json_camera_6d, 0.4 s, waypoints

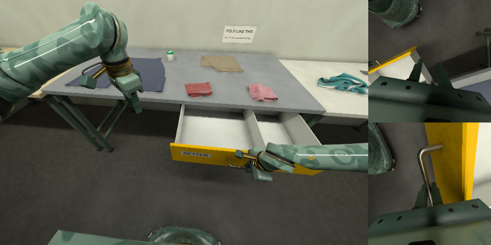R 276 199 533, 2 48 87, 10 -87 48, 12. L -167 -54 416, 1 67 74, -71 -52 48, 34. Base. Head 6 49. Camera 1276, 0 -66 -75
{"right": {"position": [0.276, 0.199, 0.533], "rotation": [-0.995, -0.078, 0.068, 0.101, -0.871, 0.480], "gripper": 0.012}, "left": {"position": [-0.167, -0.054, 0.416], "rotation": [-0.705, 0.533, -0.467, -0.709, -0.519, 0.478], "gripper": 0.034}, "base": [0.000, 0.000, 0.000], "head": [0.098, 0.849]}

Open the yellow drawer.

{"right": {"position": [0.278, 0.213, 0.528], "rotation": [-0.995, -0.069, 0.077, 0.099, -0.856, 0.507], "gripper": 0.000}, "left": {"position": [-0.167, -0.054, 0.417], "rotation": [-0.705, 0.533, -0.468, -0.709, -0.519, 0.477], "gripper": 0.034}, "base": [0.000, 0.000, 0.000], "head": [0.099, 0.849]}
